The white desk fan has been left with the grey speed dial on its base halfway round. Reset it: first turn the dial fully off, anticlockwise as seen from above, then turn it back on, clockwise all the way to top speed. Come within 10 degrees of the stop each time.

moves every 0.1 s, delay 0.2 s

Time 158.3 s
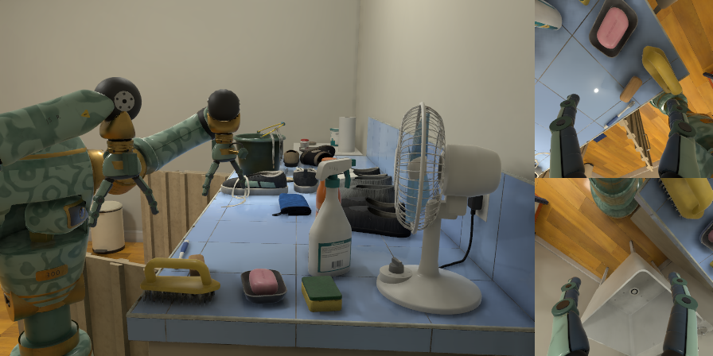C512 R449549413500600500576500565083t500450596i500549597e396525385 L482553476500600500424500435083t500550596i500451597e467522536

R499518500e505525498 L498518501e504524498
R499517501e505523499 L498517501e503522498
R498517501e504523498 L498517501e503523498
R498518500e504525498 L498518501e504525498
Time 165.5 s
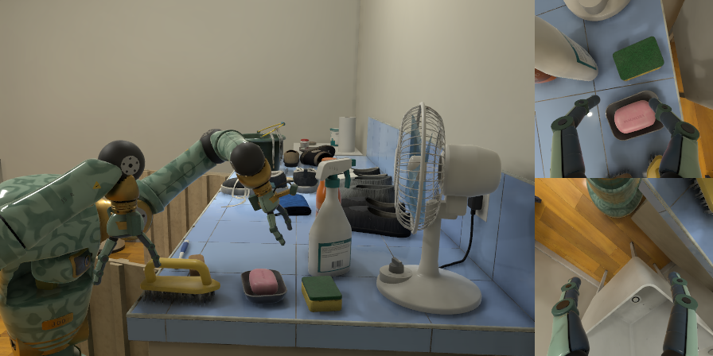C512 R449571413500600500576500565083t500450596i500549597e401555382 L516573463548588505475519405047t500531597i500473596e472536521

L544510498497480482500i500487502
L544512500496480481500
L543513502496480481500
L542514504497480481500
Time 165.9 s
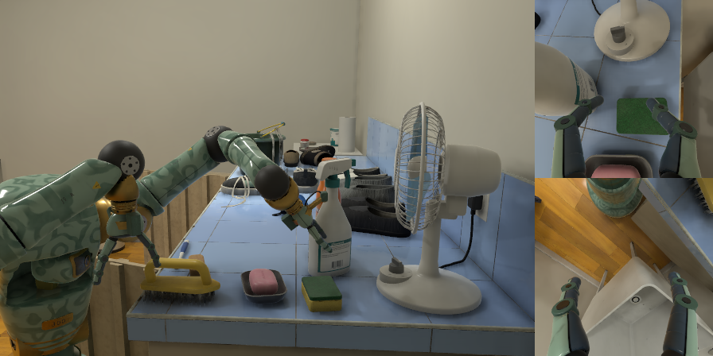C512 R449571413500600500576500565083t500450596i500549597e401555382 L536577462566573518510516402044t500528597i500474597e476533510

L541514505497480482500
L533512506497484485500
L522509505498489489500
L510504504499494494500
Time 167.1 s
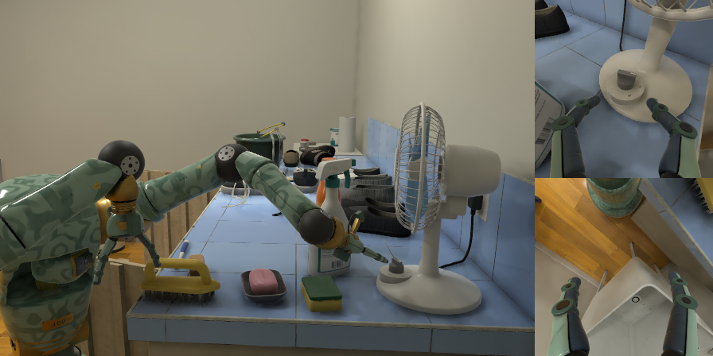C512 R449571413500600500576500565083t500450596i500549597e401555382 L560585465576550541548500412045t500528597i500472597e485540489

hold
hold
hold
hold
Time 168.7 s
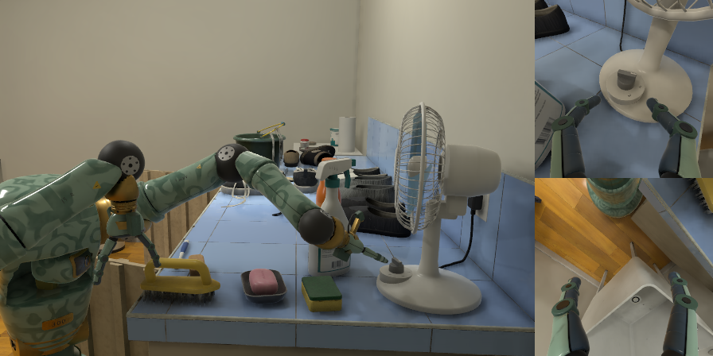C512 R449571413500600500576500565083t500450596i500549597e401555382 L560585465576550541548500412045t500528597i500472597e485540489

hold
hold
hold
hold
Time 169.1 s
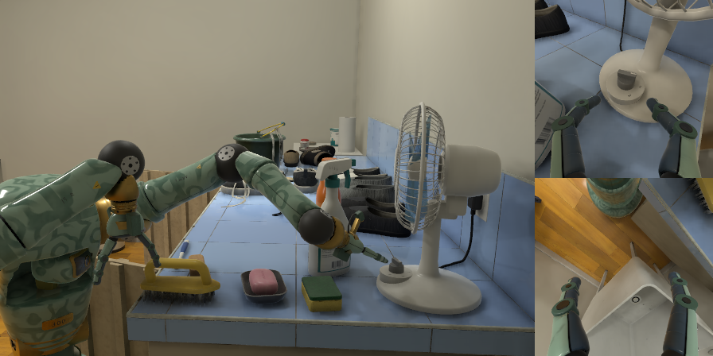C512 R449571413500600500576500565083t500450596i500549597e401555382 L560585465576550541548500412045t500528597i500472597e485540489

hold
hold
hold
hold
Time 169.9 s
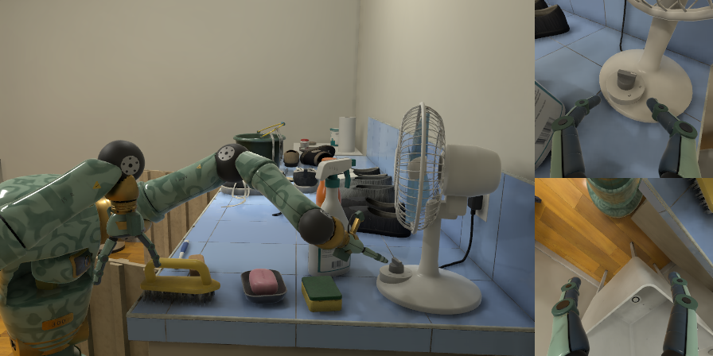C512 R449571413500600500576500565083t500450596i500549597e401555382 L560585465576550541548500412045t500528597i500472597e485540489

hold
hold
hold
hold
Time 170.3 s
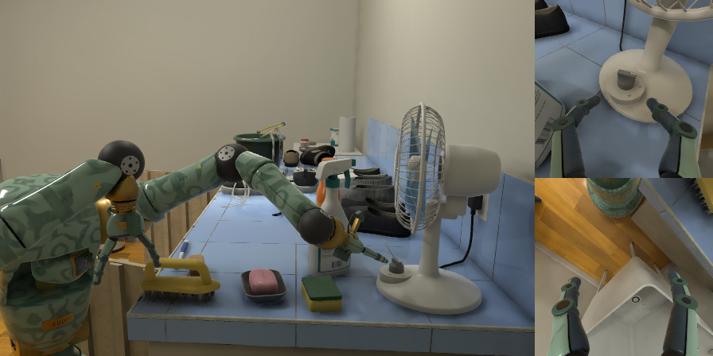C512 R449571413500600500576500565083t500450596i500549597e401555382 L560585465576550541548500412045t500528597i500472597e485540489

hold
hold
hold
hold
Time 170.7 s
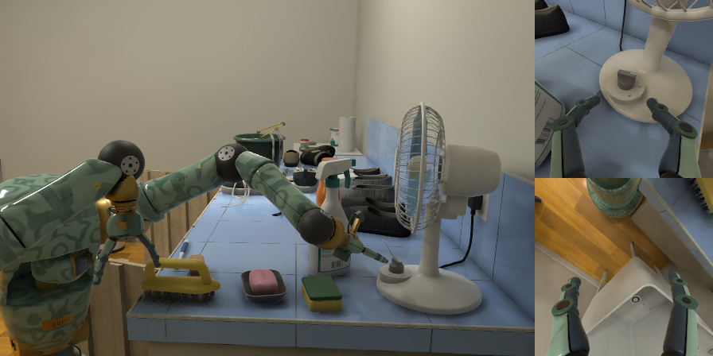C512 R449571413500600500576500565083t500450596i500549597e401555382 L560585465576550541548500412045t500528597i500472597e485540489

hold
hold
hold
hold
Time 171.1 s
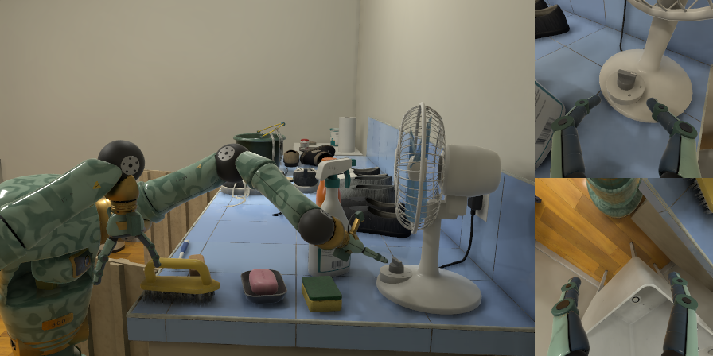C512 R449571413500600500576500565083t500450596i500549597e401555382 L560585465576550541548500412045t500528597i500472597e485540489

hold
hold
hold
hold
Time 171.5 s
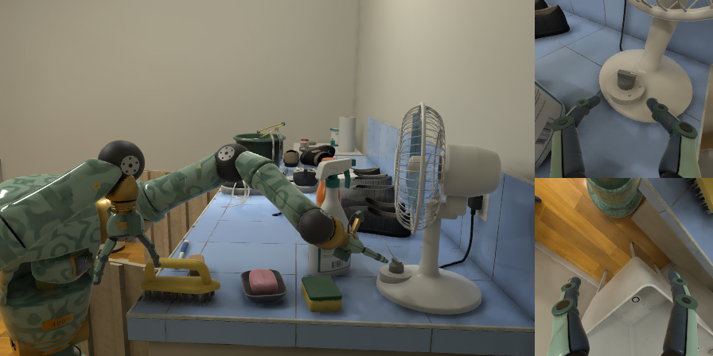C512 R449571413500600500576500565083t500450596i500549597e401555382 L560585465576550541548500412045t500528597i500472597e485540489

hold
hold
hold
L504502505500505499500
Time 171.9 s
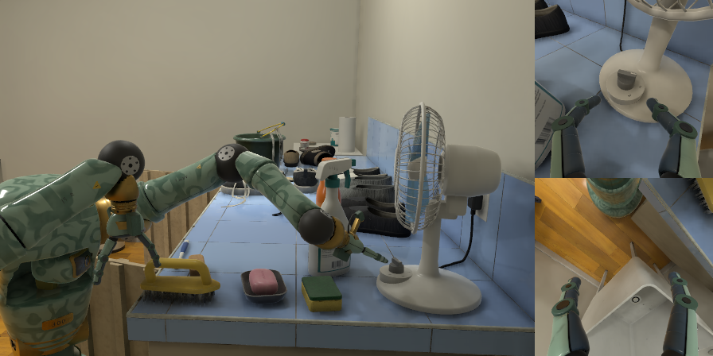C512 R449571413500600500576500565083t500450596i500549597e401555382 L560585465576550541548500412045t500528597i500472597e485540489

L511506509500510499500
L515509511500514499500
L518510512501516498500
L519511511501515498500
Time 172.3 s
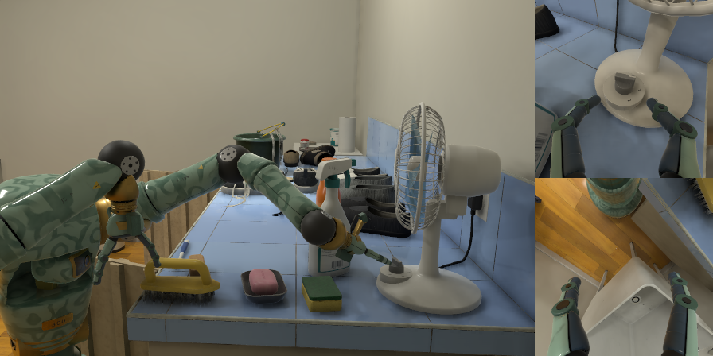C512 R449571413500600500576500565083t500450596i500549597e401555382 L563587467580549534539500408046t500528597i500472597e485541492

L518512509501514498500t500499500i500502500
L513510506500510499500t500492499i500512499
L507505504500505499500t500499500i500502500
L502501502500502500500t500488498i500516497
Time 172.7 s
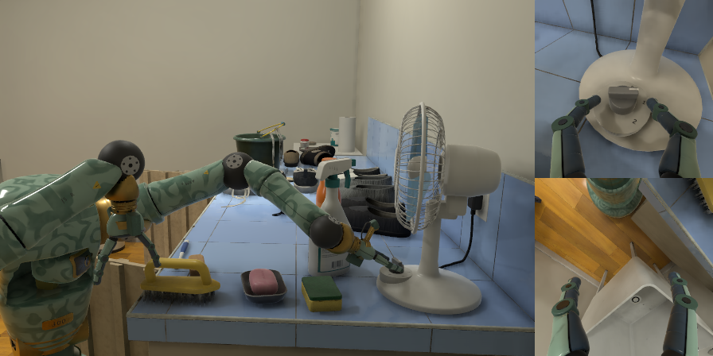C512 R449571413500600500576500565083t500450596i500549597e401555382 L572593471587547516518500402045t500528597i500473597e487546497

L499499501500501500500t500502500i500496500
L498499500
Lt500495499i500507499
Lt500479494i500528489
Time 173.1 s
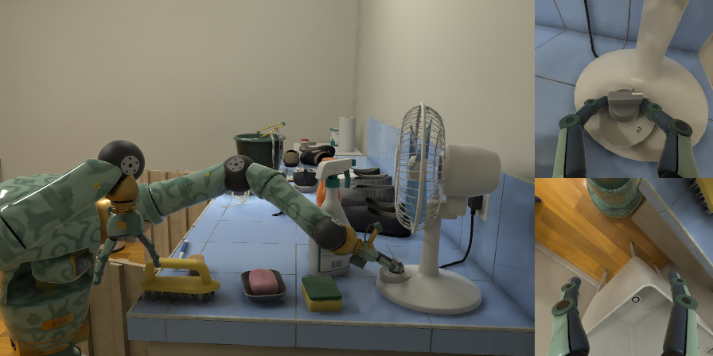C512 R449570413500600500576500565083t500450596i500549597e401555382 L574594471587547513515500401031t500522596i500480596e487548498

Lt500468485i500541474
Lt500497500i500506499
Lt500485494i500523490
Lt500474487i500535477
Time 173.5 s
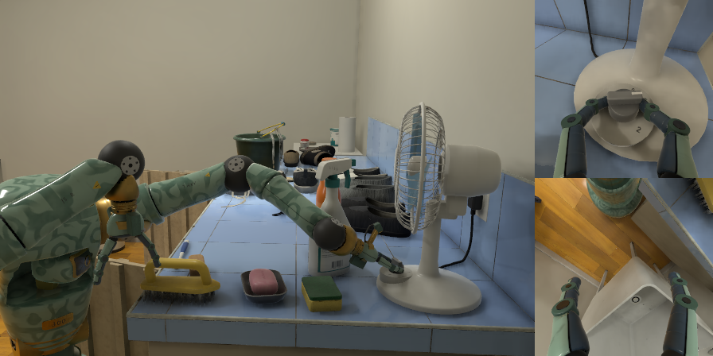C512 R449570413500600500576500565083t500450596i500549597e401555382 L574594471587547513515500401024t500518596i500483596e487548498

Lt500472484i500538473
Lt500472484
Lt500473486i500536476
Lt500475487i500535477
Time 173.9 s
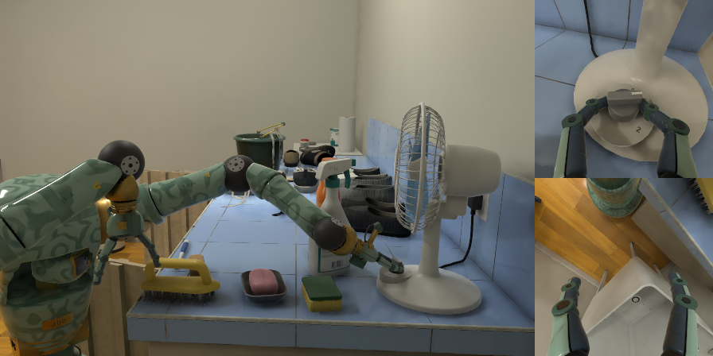C512 R449571413500600500576500565083t500450596i500549597e401555382 L574594471587547513515500401024t500518595i500483596e487548498

Li500535478
Lt500476488i500534479
hold
L497498501
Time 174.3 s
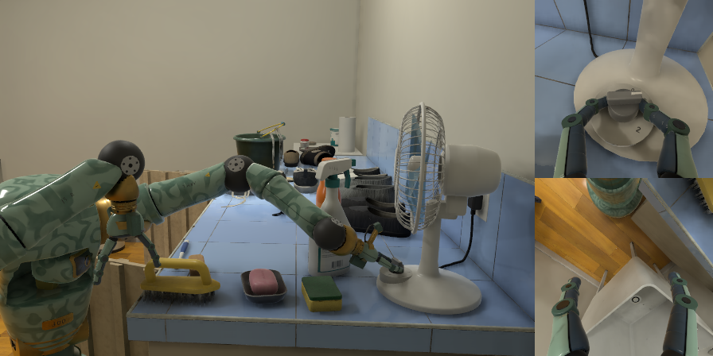C512 R449571413500600500576500565083t500450596i500549597e401555382 L574594471587547513515500401024t500517595i500483596e487548498

L496497501
Lt500476489i500533480
hold
hold
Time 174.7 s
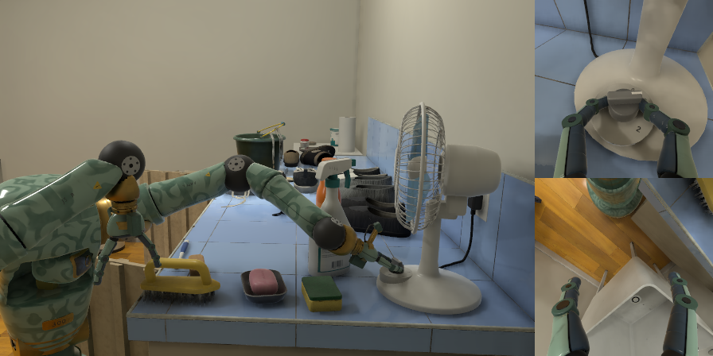C512 R449571413500600500576500565083t500450596i500549597e401555382 L574594471587547513515500401024t500518595i500483596e487548498

L497497500500490500500t500476489i500532481
L498497499500481500500
L498498498500477499500t500477489i500530483
L498497498500476499500t500478490i500529484
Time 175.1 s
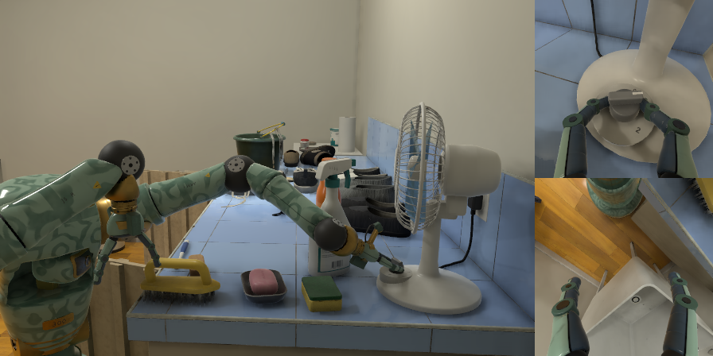C512 R449570413500600500576500565083t500450596i500549597e401555382 L574594471585547522524500403024t500519596i500484596e487548496

L498497499500476500500i500528485
L498497499500478500500t500479491
L498498499500487499500
hold
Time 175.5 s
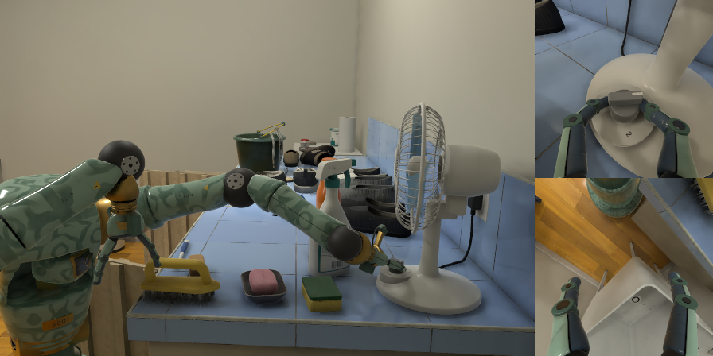C512 R449571413500600500576500565083t500450596i500549597e401555382 L574594471573547550556500417024t500518596i500484596e489553482

hold
L497498500500500500500i500528486
Lt500480492
Li500527486
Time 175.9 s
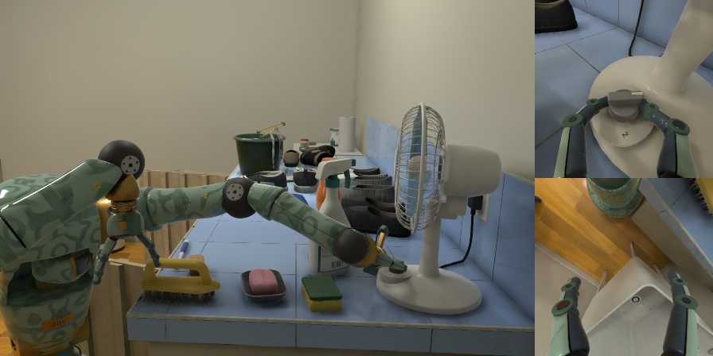C512 R449570413500600500576500565083t500450596i500549597e401555382 L574594471569547555562500422024t500518596i500483596e489557476

hold
hold
hold
Lt500483494i500525489
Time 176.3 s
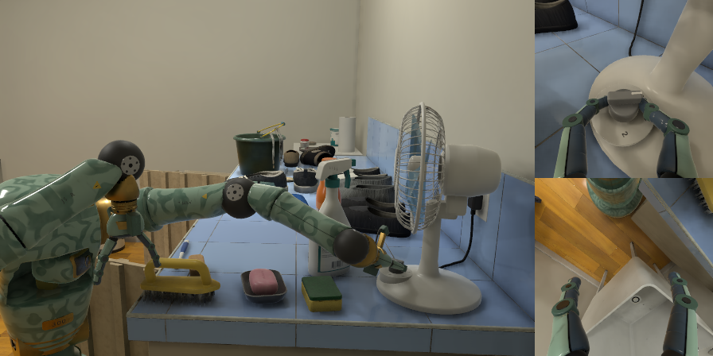C512 R449571413500600500576500565083t500450596i500549597e401555382 L574594471569547555562500422024t500518596i500483596e489557476

Lt500493498i500511497
Lt500501500i500499500
Lt500503500i500497500
L497499501t500505500i500496500
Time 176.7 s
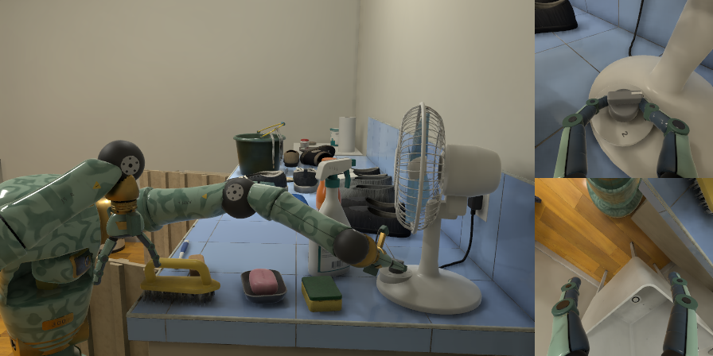C512 R449571413500600500576500565083t500450596i500549597e401555382 L574594471569547555562500422025t500518596i500482597e489557476

Lt500506500i500495500
Lt500504500
hold
L498498501500501500500
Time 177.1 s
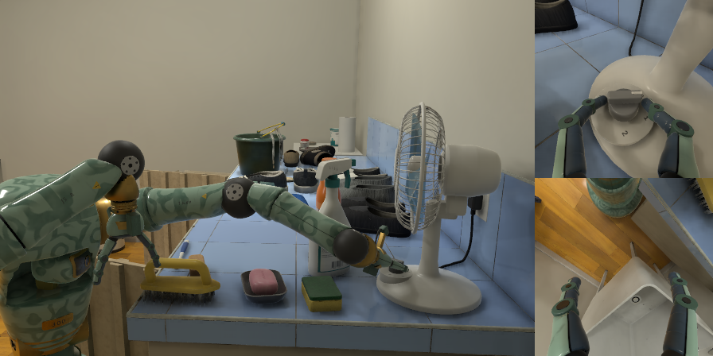C512 R449571413500600500576500565083t500450596i500549597e401555382 L574594471569547555562500422035t500524596i500478597e489557476

L498497502500511500500
L497497503500524500500
L496498504500531500500
L496499503500532500500t500497500i500504500
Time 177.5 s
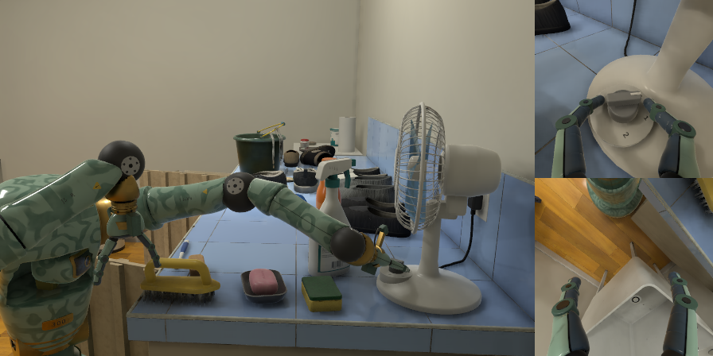C512 R449571413500600500576500565083t500450596i500549597e401555382 L574594471575547547553500415038t500525596i500476597e489554479

L496500501500522500500t500495500i500505500
L497499500500509500500i500505500
L498499499500502500500t500495500i500505500
Lt500498500i500503499
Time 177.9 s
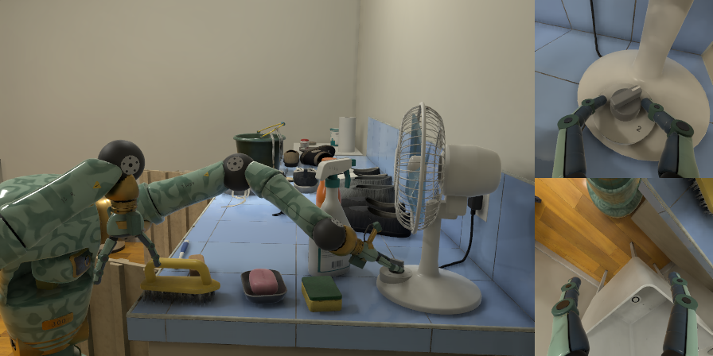C512 R449570413500600500576500565083t500450596i500549597e401555382 L573594472587547516518500402032t500522596i500479597e487547496

Lt500488497i500518494
Lt500477489i500533481
Lt500469481i500540469
Lt500472484i500537474
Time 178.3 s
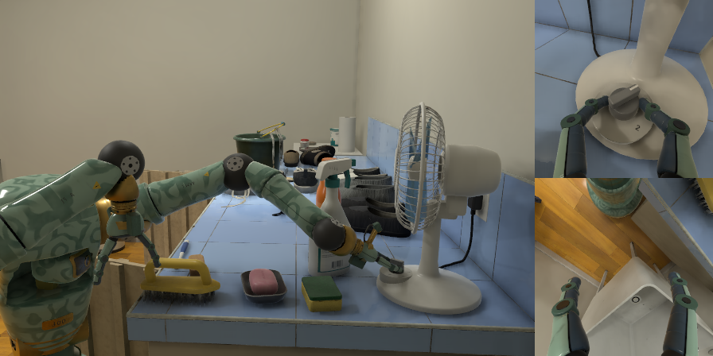C512 R449571413500600500576500565083t500450596i500549597e401555382 L573594471587547516518500402025t500519596i500482596e487547496

L498498500500493500500t500474486i500535476
L499498500500483500500t500476488i500534479
L499498499500478500500t500476489i500533481
L499498499500478499500t500477489i500532481
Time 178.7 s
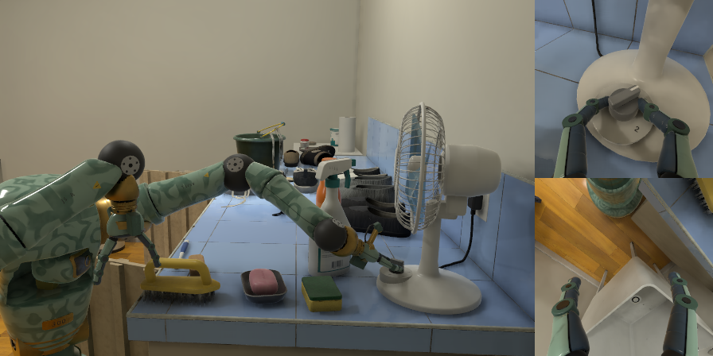C512 R449571413500600500576500565083t500450596i500549597e401555382 L573594471585547522525500403023t500518595i500483596e487547495

L499498500500478499500t500478490i500532482
L499498500500479500500i500531483
L498498500500485500500
hold
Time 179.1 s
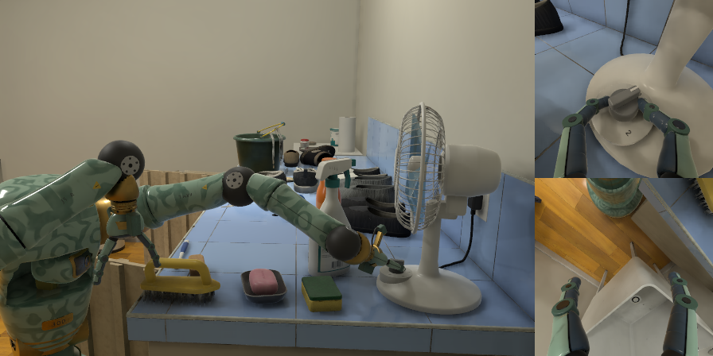C512 R449571413500600500576500565083t500450596i500549597e401555382 L573594471574547549555500417024t500518595i500483596e489552481

hold
L498498502500510500500
L497498503500520500500t500479491i500530484
L497498503500523500500e498483534
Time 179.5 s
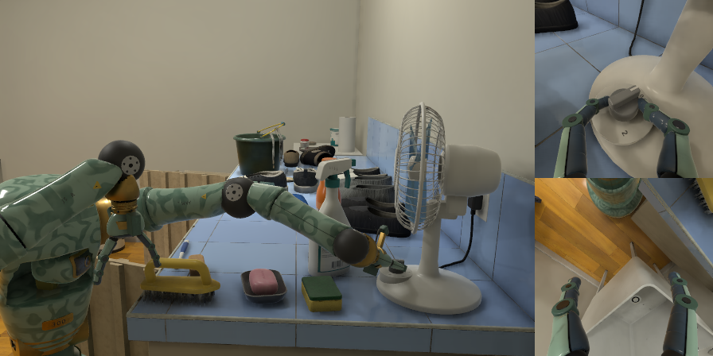C512 R449571413500600500576500565083t500450596i500549597e401555382 L574594471570547554561500421024t500517595i500483596e489556475

L497498503500523500500
L497498503500524499500i500529485
L497499503500523499500t500484494i500523490
L497499502500515500500t500494499i500508498
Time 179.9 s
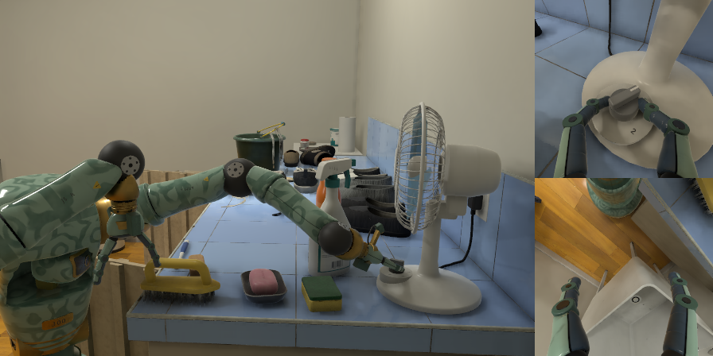C512 R449571413500600500576500565083t500450596i500549597e401555382 L573594471584547528532500405024t500518596i500483596e488549489

Lt500501500i500499500
Lt500502500i500497500
Lt500504500i500495500
Lt500505500i500493500
